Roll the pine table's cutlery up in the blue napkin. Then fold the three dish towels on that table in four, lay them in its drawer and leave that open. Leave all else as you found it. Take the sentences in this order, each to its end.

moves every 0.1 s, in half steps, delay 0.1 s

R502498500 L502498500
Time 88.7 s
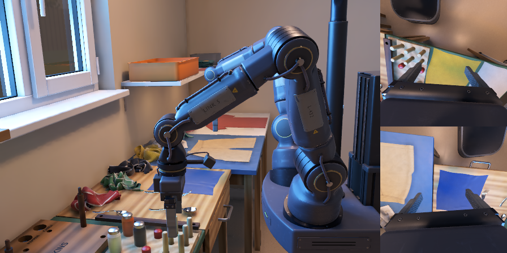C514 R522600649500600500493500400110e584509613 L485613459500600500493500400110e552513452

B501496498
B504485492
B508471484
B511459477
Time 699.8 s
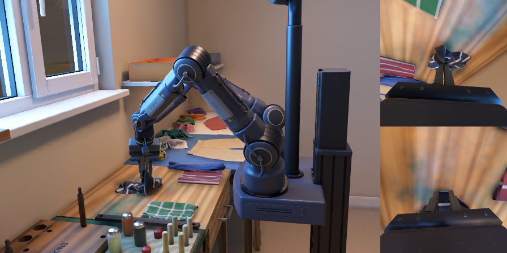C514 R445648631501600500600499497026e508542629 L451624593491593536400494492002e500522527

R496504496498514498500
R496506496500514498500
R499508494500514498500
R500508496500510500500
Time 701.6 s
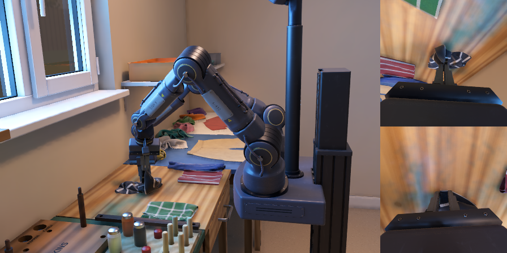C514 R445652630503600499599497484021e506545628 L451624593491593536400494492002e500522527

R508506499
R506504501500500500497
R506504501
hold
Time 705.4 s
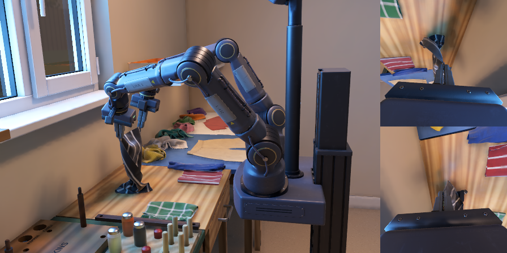C514 R441589635472596507593529477002e535515630 L429587586487585551406473521002e503523516

R483450506501500506500 L479458504503502506500
R479448506501500506500 L478454502503502506500
R479450506501500506500e491506493 L477454504501502508500
R477452508501500506500 L477454506501502508500
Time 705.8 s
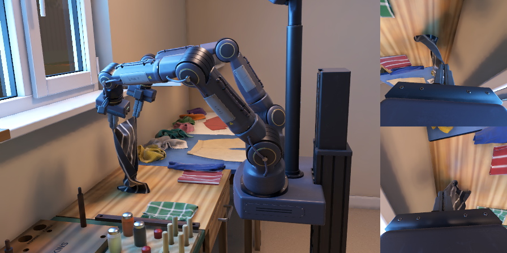C514 R436577637468594508591534477002e534516630 L423576587483583552409467523002e502523517

R475454507501500506500 L477456506503502506500
R475454507501500506500 L475456505503500506500
R475454507501500506500 L473454505501500506500
R475454507501500506500 L475454507501500506500
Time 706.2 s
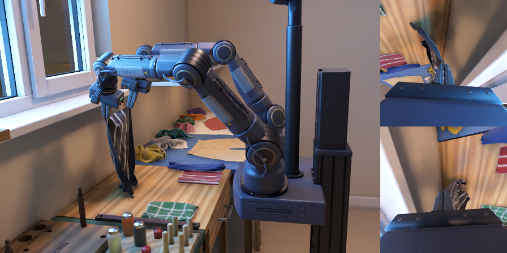C514 R431569638464593509590537477002e531518630 L418568588480582554410463523002e499524520

R473454507501500506500 L473454507501500508500
R475458507501500506500 L475458507501500508500
R479464508501500506500 L479466508
R483474506 L485474504502500502500
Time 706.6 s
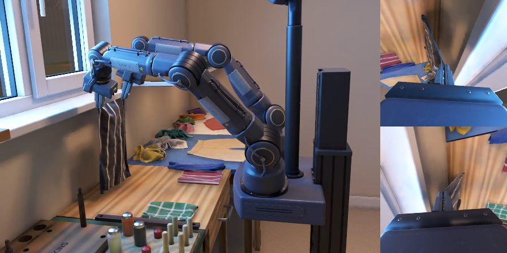C514 R425560640460591510588541478002e526522630 L412559589476581554412459523002e496527524

R492486503 L494486503
R500494500500500502500 L500492500500500502500
R504498500
L504498500
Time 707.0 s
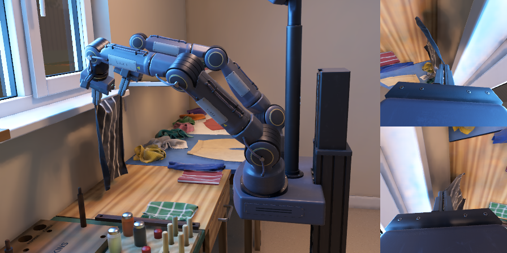C514 R424558640459591510588542478002e524523631 L411557589476580555412458523002e495527526

hold
hold
L502498502
L502498502
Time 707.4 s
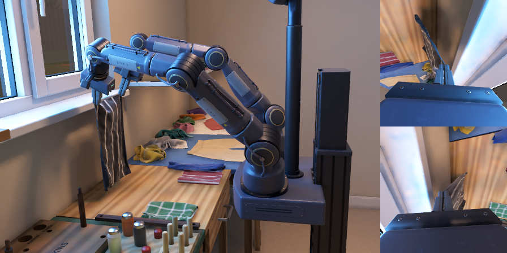C514 R424558640459591510588542478002e524523631 L411557590476580555412458523002e495527526

hold
hold
hold
hold
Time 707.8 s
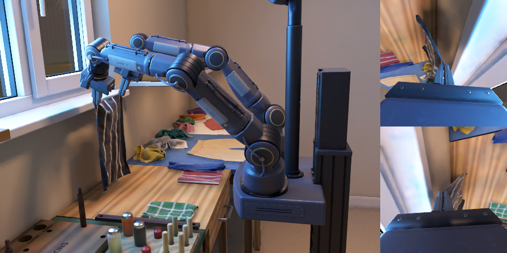C514 R424558640459591510588542478002e525523631 L411557590476580555412458523002e495527526

hold
hold
hold
hold
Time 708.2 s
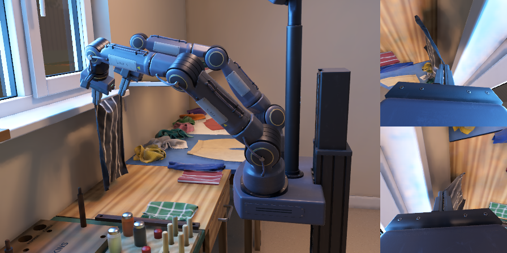C514 R424558640459591510588542478002e525523631 L411557590476580555412458523002e495527526

hold
hold
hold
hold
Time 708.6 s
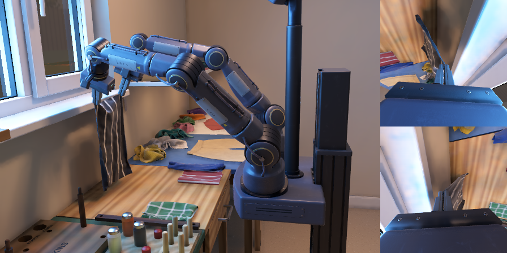C514 R424558640459591510588542478002e525523631 L411557590476580555412458523002e495527526

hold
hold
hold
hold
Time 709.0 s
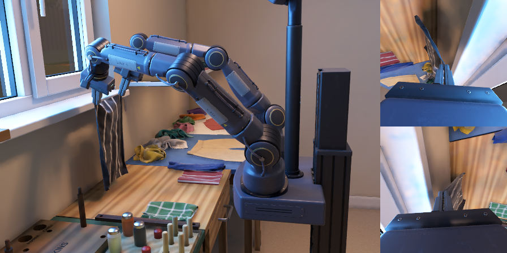C514 R424558640459591510588542478002e525523631 L411557590476580555412458523002e495527526

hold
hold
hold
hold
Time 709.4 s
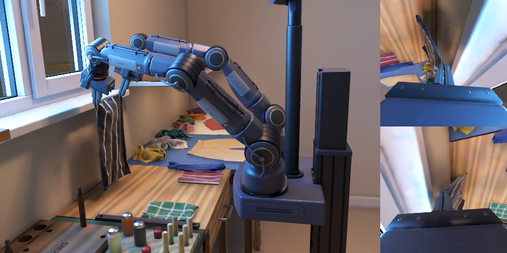C514 R424558640459591510588542478002e525523631 L411557590476580555412458523002e495527526

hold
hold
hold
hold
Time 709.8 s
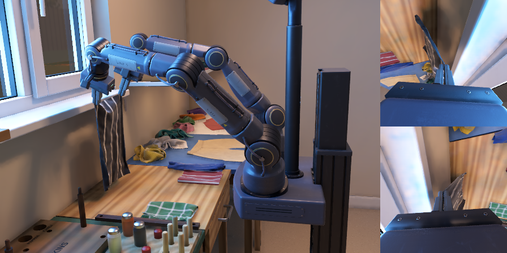C514 R424558640459591510588542478002e525523631 L411557590476580555412458523002e495527526

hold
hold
R496500504502500504500 L494502503502500504500
R485504508501500506500 L485504506503500508500
R476512514503500510500 L479510512503500510500
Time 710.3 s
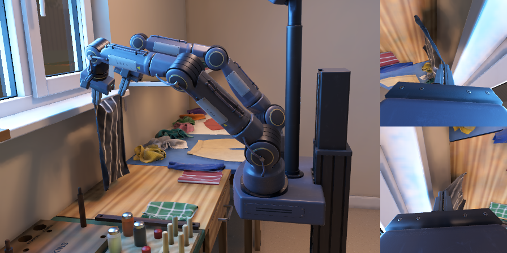C514 R423558640458590511587544478002e524523631 L409558590474579555413456522002e494528526

R472520517503500512500 L474518515503500510500
R484530514503500508500 L484530514503500508500
R497538512502500504500 L497536510
R510536505 L510534503
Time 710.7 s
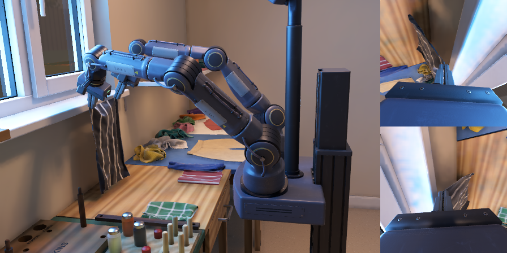C514 R418564644452587512584549479002e524523631 L405563593469576557416450521002e493529525

R518532500498500500500 L518532500498500500500
R531524495498500496500 L531524495498500496500
R539514492499502494500 L539516492499500494500
R545508489499502494500 L545508489499500494500
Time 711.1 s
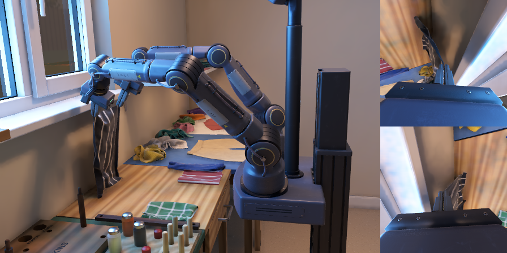C514 R422571643453588512585548479002e529519631 L409570593471577556415452521002e496527521

R547508489499500494500e527482493 L545508489499500494500
R545508489499498492500 L545508489497500492500
R545508489499500492500 L545508491497500492500
R545506491497500492500 L545506491497500492500
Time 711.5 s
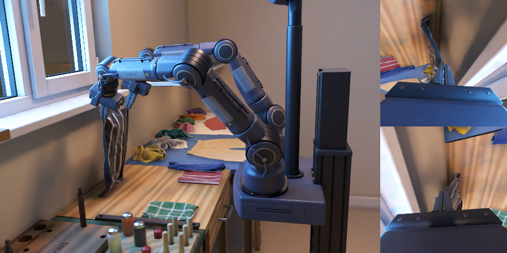C514 R431573641458590511587543478002e536515630 L419572590475579555413457522002e502523518

R545506489497500492500 L547506489499500492500
R545506491497500492500 L545506489499500492500
R545508489497500490500 L543508489497500492500
R545510491497500490500 L545510491497500490500
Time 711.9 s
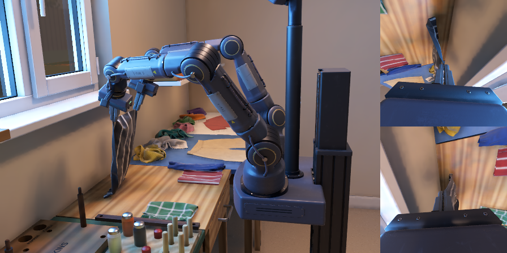C514 R441575638464593509590537477002e541512632 L428574588479582554410462522002e508520515

R543514491499500492500 L543512491497500490500
R543516491499500492500 L543516491497500492500
R541516490497500490500 L541518490497500492500
R539518490497500490500 L539518490499500492500
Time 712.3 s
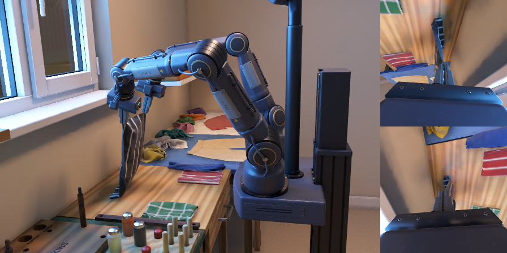C514 R450578636470595508592531477002e546510633 L437577586485584552408469523002e512517513

R541520490497500492500 L539518490499502490500
R541520490497500492500 L541518490497502490500
R541520490497500490500e511494495 L541520492497500492500
R539520490499500490500 L539522492497500492500
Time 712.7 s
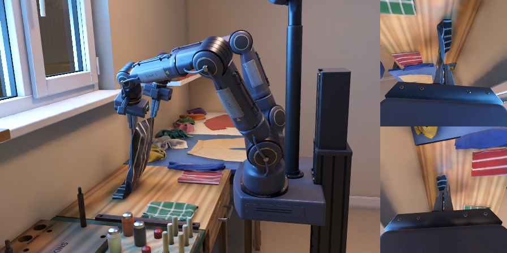C514 R458583634477597505594524476002e549508633 L446581583491586551406476524002e515516511

R539522490499500490500 L539522490497500490500
R539522492497500490500 L539522490497500490500
R537522492497500490500 L539524492497500490500
R539524492497500490500 L539524492497500490500
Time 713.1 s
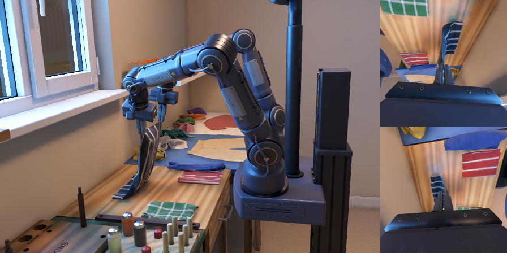C514 R467588632485599504596516476002e551508633 L454587581497587549404484524002e518515510

R535524492497500492500 L535522492497500492500
R529520493499500492500 L529520493499500492500
R523514496499500494500 L521514496499500494500
L510508497
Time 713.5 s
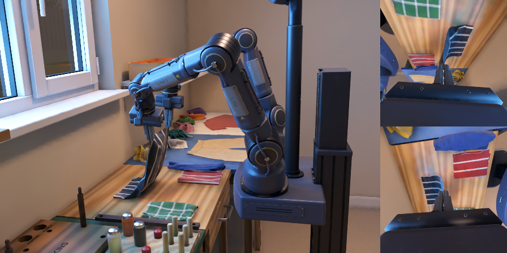C514 R473593630491600503597509476002e552507634 L460592580503588548403490524002e519515509

R506500501
hold
hold
hold
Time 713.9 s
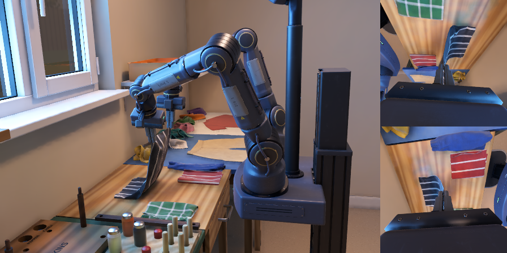C514 R474593630492600502597509476002e553507634 L461593579504588548403491524002e519515509

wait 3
R500498500 L502496500
R494492501 L496490502500502502500
R487486505502498504500 L487484505500502504500
R479478508501498506500 L479476506499504508500
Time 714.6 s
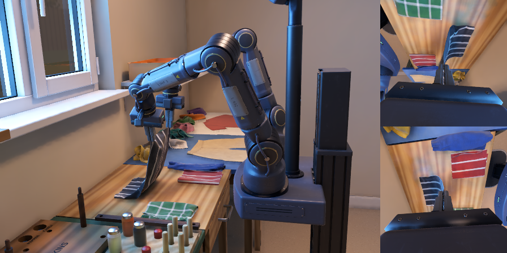C514 R472592630491600503597510476002e552507634 L459591580503588547404490525002e519515509

R471468507501496506500 L473468505497506510500
R467468506503496506500 L469466507497506512500
R467468506503496508500 L467468508499506512500
R469468509501496508500 L469468507499506512500
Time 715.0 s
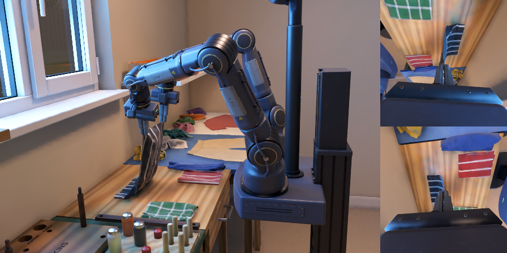C514 R465585632485599504597515479002e550508634 L452584581498589546406482530002e517515511

R469468509501496506500 L469468507497506512500
R467470508503496506500 L467466508497506512500
R465470508503496506500 L465468508497506512500
R467468508503496506500 L467468508497506512500
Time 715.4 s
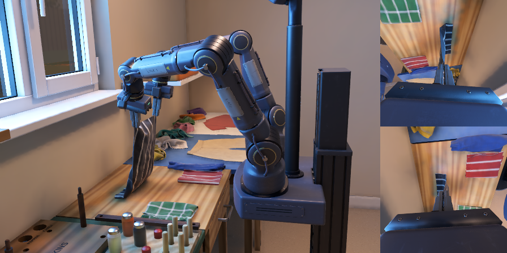C514 R457578634481598505596520482002e546509633 L445577583492589544410475534002e514516513

R467468508503494506500 L467470508497506510500
R467468508503494506500e479510490 L467468506497506510500
R467470508501496506500 L467468506497508512500
R467470506501496506500 L467468508497508512500
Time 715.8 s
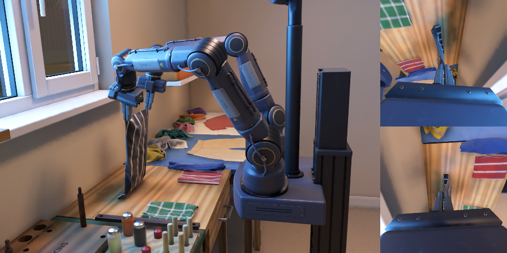C514 R450572636476597506596525486002e542511632 L437571584488590543414469540002e510518516

R465470508503494506500 L465470508497506512500
R465472508503494506500 L465472508497506512500
R465474508503494506500 L465474508497508512500
R463476510503496506500 L463476510497508512500
